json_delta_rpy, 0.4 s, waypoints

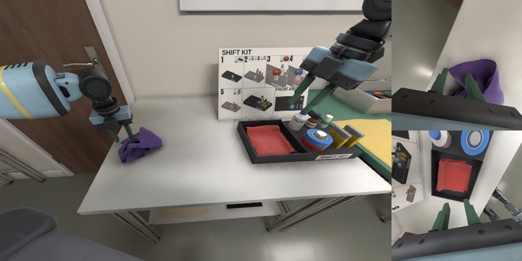R 597 -183 198, 0 21 -98, -74 -66 -14, 32. L 498 371 27, 0 0 -100, 52 -85 0, 40. Base. Head 14 43. Camera 227 20 387, 71 18 -68, 24 -97 0

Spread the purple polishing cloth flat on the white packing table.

{"right": {"position": {"x": 0.7, "y": -0.3, "z": 0.1}, "rotation": {"roll": -0.2, "pitch": 0.0, "yaw": 0.7}}, "left": {"position": {"x": -0.6, "y": -0.7, "z": -15.6}}, "base": {"forward": -0.4, "left": 0.1, "turn_left": 0.0}}
